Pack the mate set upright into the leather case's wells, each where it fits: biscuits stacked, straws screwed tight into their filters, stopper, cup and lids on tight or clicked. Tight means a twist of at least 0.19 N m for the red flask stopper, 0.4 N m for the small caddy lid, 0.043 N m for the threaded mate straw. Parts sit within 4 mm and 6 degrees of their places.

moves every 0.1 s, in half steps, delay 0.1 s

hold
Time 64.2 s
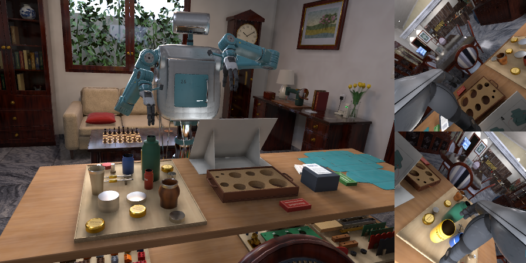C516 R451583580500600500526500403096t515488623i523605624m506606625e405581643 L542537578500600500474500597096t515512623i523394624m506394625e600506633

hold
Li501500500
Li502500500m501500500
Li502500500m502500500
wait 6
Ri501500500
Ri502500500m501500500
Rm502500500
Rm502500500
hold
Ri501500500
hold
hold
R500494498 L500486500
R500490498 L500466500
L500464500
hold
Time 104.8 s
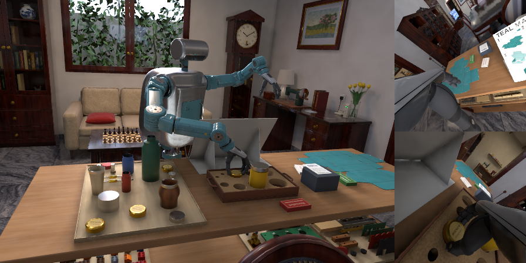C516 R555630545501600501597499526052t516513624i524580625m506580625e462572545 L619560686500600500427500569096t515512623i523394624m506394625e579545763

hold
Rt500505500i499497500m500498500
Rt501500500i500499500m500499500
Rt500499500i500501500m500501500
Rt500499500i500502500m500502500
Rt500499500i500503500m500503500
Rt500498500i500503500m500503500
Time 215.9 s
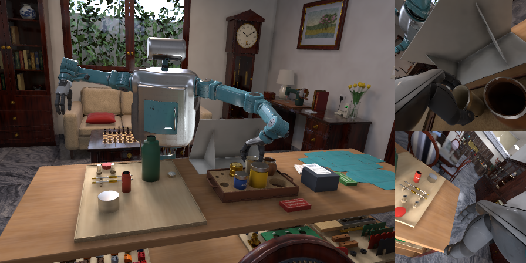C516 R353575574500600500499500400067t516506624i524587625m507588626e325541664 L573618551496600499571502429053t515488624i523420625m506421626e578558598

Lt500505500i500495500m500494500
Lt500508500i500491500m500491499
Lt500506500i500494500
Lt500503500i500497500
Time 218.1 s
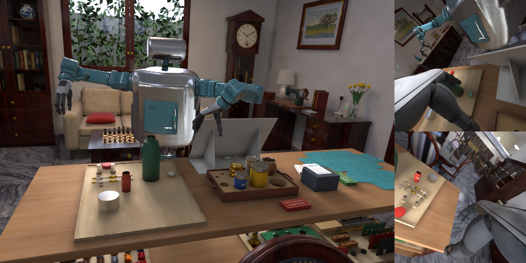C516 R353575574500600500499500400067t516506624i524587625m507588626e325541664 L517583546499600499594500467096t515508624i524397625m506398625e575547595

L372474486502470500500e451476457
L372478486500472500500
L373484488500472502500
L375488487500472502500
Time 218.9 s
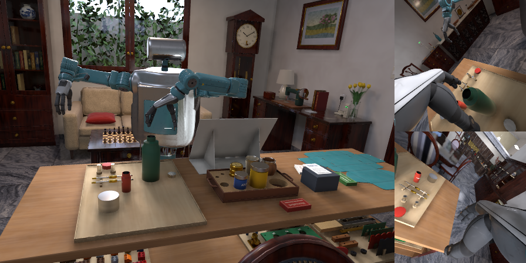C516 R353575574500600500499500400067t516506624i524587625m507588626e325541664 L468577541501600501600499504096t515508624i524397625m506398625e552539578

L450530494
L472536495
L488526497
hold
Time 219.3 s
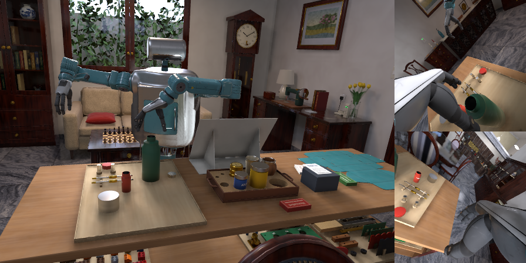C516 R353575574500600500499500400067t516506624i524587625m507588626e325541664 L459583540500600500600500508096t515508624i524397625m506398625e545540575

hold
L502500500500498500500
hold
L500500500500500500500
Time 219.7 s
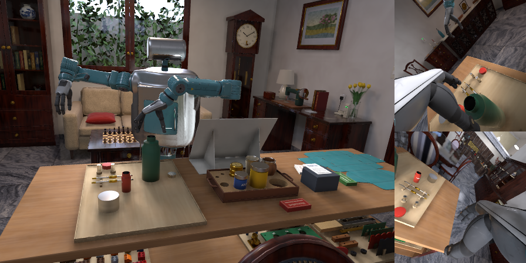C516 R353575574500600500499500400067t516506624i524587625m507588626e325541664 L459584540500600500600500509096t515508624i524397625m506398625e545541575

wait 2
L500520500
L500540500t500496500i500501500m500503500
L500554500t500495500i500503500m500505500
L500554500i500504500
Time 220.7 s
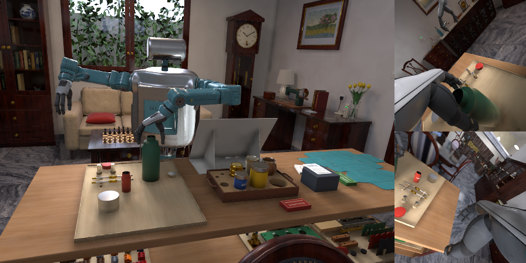C516 R353575574500600500499500400067t516506624i524587625m507588626e325541664 L459597540500600500600500509087t515503624i524401626m506402625e545547574

L500520500
L500520500
L500518500
L500516500
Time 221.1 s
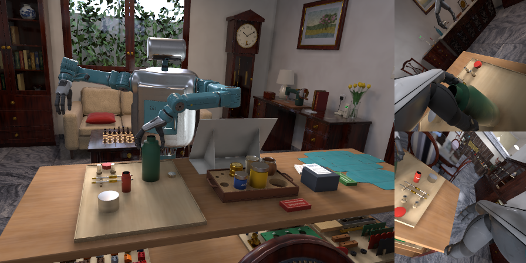C516 R353575574500600500499500400067t516506624i524587625m507588626e325541664 L459602540500600500600500509086t515503624i524403626m506403625e545549574

hold
hold
hold
Lt500493500i500504500m500505500
hold
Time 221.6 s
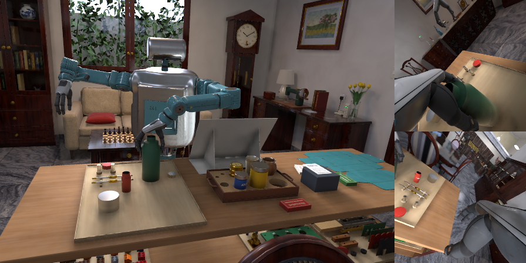C516 R353575574500600500499500400067t516506624i524587625m507588626e325541664 L459604540500600500600500509086t515503624i524403626m506403625e545550574

Lt500494500i500504500m500505500
L500500500t500500501i500504500m500505500
Li500504500m500501500
Li500504500
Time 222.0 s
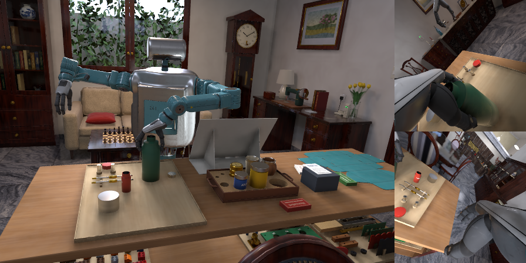C516 R353575574500600500499500400067t516506624i524587625m507588626e325541664 L459604540500600500600500509076t515499624i524408626m506408625e545550574

Lt501494500i500501500m500503500
Lt501480500i500507500m500509499
Lt502468498i499513500m500515498
Lt502466497i499516500m500517498
Lt502465496i499517500m500518498
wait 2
L504476501
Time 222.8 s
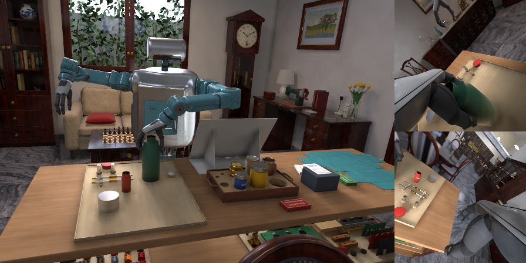C516 R353575574500600500499500400067t516506624i524587625m507588626e325541664 L459604540500600500600500509072t515497625i524410626m506410625e545550574

L515452500500498500500
L545430495500492500500
L578424495500484500500e564462531
L601426493500478500500e580466543
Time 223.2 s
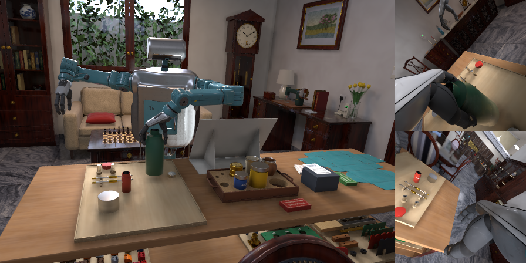C516 R353575574500600500499500400067t516506624i524587625m507588626e325541664 L465595539500600500599500513071t515496625i524410626m506410625e548547576

L609434493500472500500e584474552
L614444492500470500500e580480558
L615448492500468500500e574484560
L619452493502470499500e565488560
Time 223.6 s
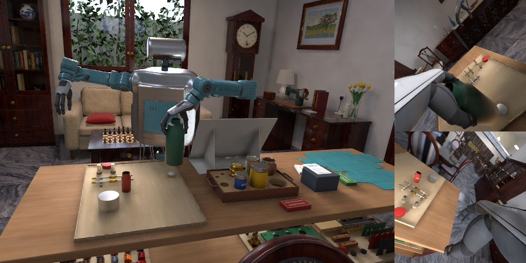C516 R353575574500600500500500400067t516506624i524587625m507588626e325541664 L488582538500600499595500532071t515496625i524410626m506410625e565541586

L620456491502470499500
L620460491500470500500
L622462492500468500500
L622462492500468500500
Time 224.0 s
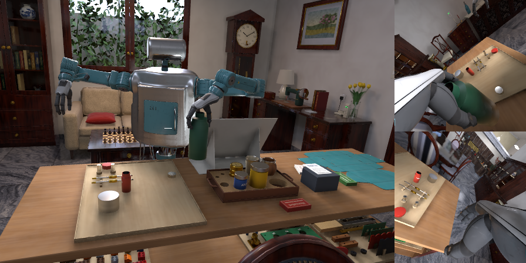C516 R353575574500600500499500400067t516506624i524587625m507588626e325541664 L513573536499600500585501552071t515496625i524410626m506410625e578541599

L622466490500470498500
L624470490500470498500
L624474490500470498500
L624478492500470500500
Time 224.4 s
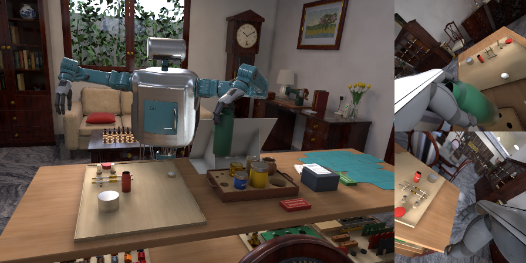C516 R353575574500600500499500400067t516506624i524587625m507588626e325541664 L539567534500600500572500570071t515496625i524410626m506410625e585542609

L624482492500468500500
L626488491500468498500
L626494491500470498500
L626504491500470498500
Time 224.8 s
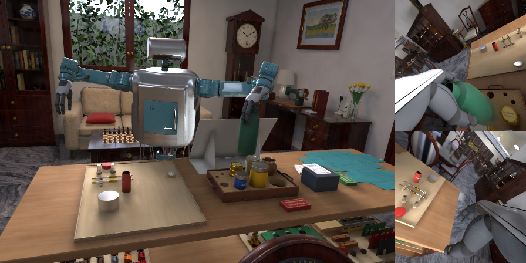C516 R353575574500600500499500400067t516506624i524587625m507588626e325541664 L565564533500600500554500584071t515496625i524410626m506410625e588544616

L624514492498468500500
L617532493498468500500
L607550492500472498500
L580566494500478498500
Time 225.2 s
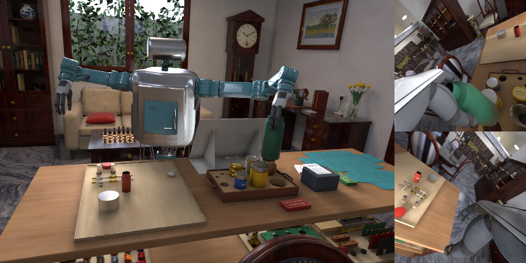C516 R353575574500600500499500400067t516506624i524587625m507588626e325541664 L590569531499600500534500594071t515496625i524410626m506410625e590545619

L549578494499486498500
L523578498
L508570500
L500558500500500500500
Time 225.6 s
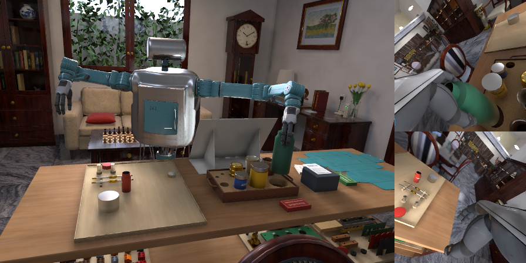C516 R353575574500600500499500400067t516506624i524587625m507588626e325541664 L600585531500600500526500597071t515496625i524410626m506410625e591548621

L498546500
L500524500i498518499
L500508502
L500498502
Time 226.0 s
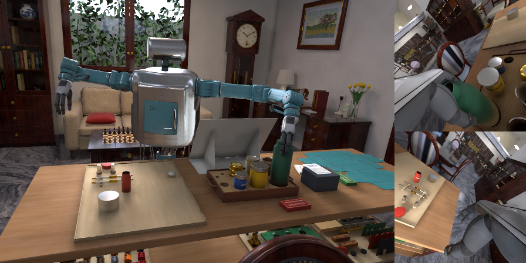C516 R353575574500600500499500400067t516506624i524587625m507588626e325541664 L600594530500600500526500597071t515496625i524410626m506410625e591549622

hold
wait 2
L498506500
L496516499499500498500
L498520500
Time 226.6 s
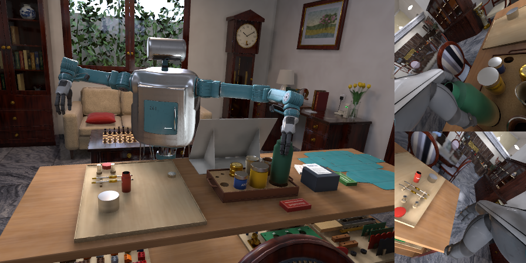C516 R353575574500600500499500400067t516506624i524587625m507588626e325541664 L600594531500600500526500597071t515497625i524410626m506410625e591549622

L500516500
L500514500
L500510500
L500506502
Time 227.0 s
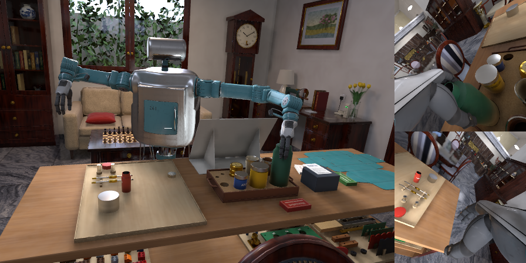C516 R353575574500600500499500400067t516506624i524587625m507588626e325541664 L600598530501600499526500597071t515497625i524410626m506410625e591550622

hold
hold
hold
L500506500
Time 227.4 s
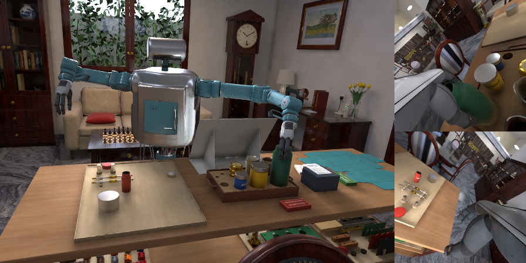C516 R353575574500600500499500400067t516506624i524587625m507588626e325541664 L600600531501600499526500597071t515497625i524410626m506410625e591550623

L500516500
L500522500
L498518500
hold
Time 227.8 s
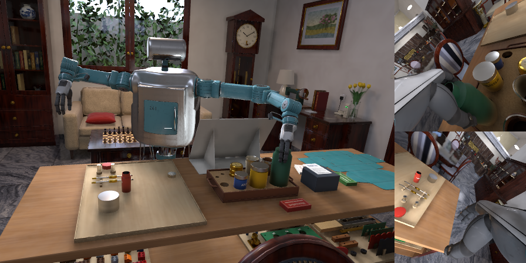C516 R353575574500600500499500400067t516506624i524587625m507588626e325541664 L600603530501600499526500597071t515497625i524410626m506410625e591550622

hold
L500498500
hold
hold
L500502502t500483499i499509500m500509499
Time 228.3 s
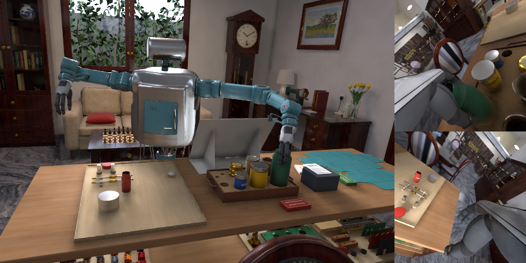C516 R353575574500600500499500400067t516506624i524587625m507588626e325541664 L600604530501600499526500597072t515497625i524410626m506410625e591551622

Lt501500500i500500501m500501500
Lt500501500i500499500m500499500
Lt500501500i500499500m500498500
Lt500501500i500498499m500498500
L500500500t500502500i500498500m500498500
L500500500t500505500i500494500m500494500
Lt500504500i500496500
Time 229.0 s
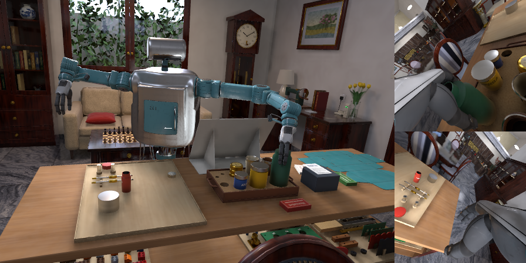C516 R353575574500600500499500400067t516506624i524587625m507588626e325541664 L600604531501600499526500597080t515501624i524406625m506406625e591551622

Lm500497500
hold
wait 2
L500474500
L500446500
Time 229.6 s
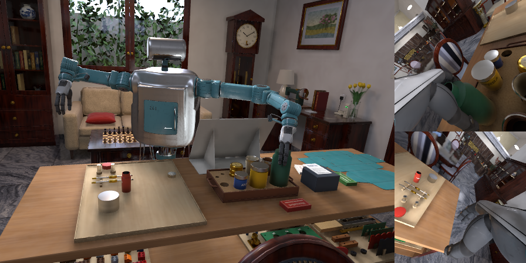C516 R353575574500600500499500400067t516506624i524587625m507588626e325541664 L600604531501600500526500597087t515504624i524403625m506402625e591551622

L500424500
L500412500
L498400500
L495394503
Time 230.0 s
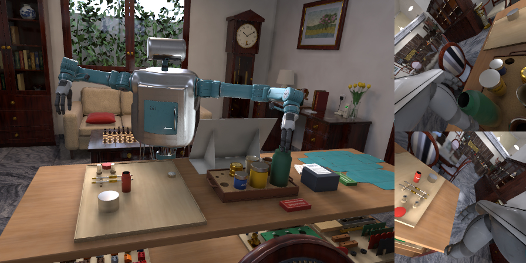C516 R353575574500600500499500400067t516506624i524587625m507588626e325541664 L600588530501600499526501597087t515504624i524403625m506402625e591549622

L475392516
L449398528
L423418542
L402440552t500497500i500503500m500503500
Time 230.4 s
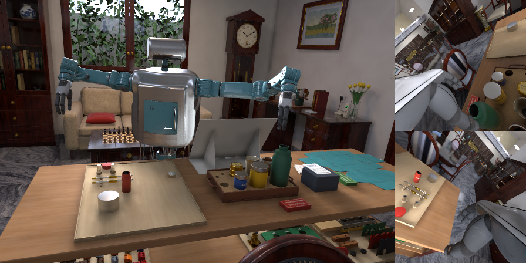C516 R353575574500600500499500400067t516506624i524587625m507588626e325541664 L593566534501600499526501597087t515504624i524403625m506402625e591546621

L391460555t500492500i500509500m500508500
L385474553501500502500t500494500i500503500m500502500
L380486550t500491501i500504501m500504500
L377492547t500499500i500502500
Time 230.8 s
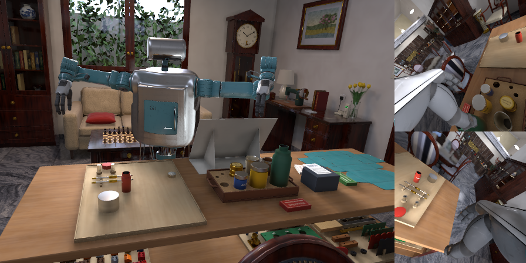C516 R353575574500600500499500400067t516506624i524587625m507588626e325541664 L570558545501600499526501597075t515497625i524409625m506407625e593546628

L375498545t500497500i500504500m500505500
L374504542m500505500
L372508540t500497500i500503500
L373510536t500492500i499505500m500504500e482486450
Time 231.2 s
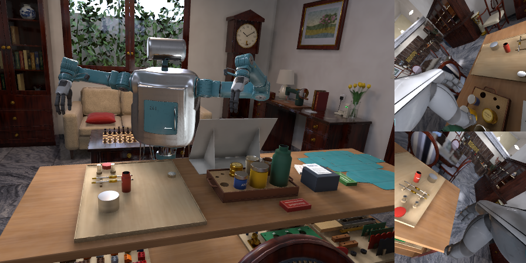C516 R353575574500600500499500400067t516506624i524587625m507588626e325541664 L545558554501600499525501597067t515494625i524412626m506412625e592546627

Re501496502 L374514534t501479498i499511499m500510498e476476438
L373516530t500500499i500501500m501501500e466472430
L373518528t500507500i501496500m501497500e455470416
L374520526e443468409
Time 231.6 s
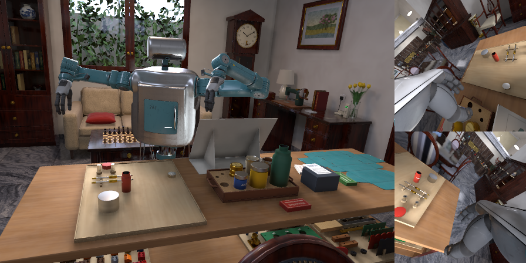C516 R353575574500600500499500400067t516506624i524587625m507588626e325541664 L518560561501600499526501597051t515484624i523418625m506418625e587541614

L372524523m500498500e424466402
L373526521e413466404
L374528517
L375530514
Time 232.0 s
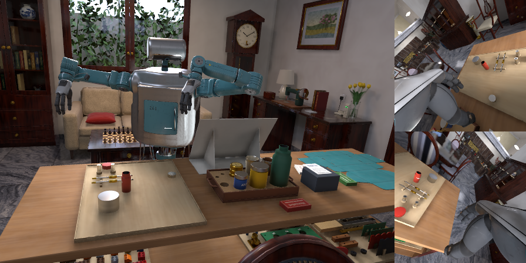C516 R353575574500600500499500400067t516506624i524587625m507588626e325541664 L492565566501600500526500597063t515492625i524414625m507414625e572534594

L375534512
L376536510
L376538508e372496451
L375540503e371504463
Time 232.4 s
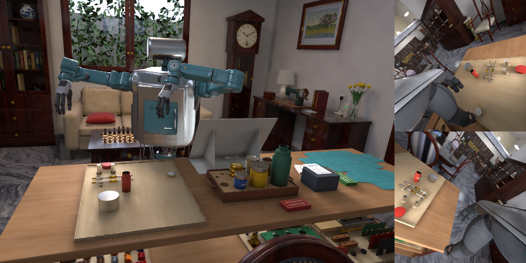C516 R353575574500600500499500400067t516506624i524587625m507588626e325541664 L466572568501600500526500597063t515492625i524414625m507414625e547531577

L376544500500500502500e376508475
L379548498
L381552497
L384554493
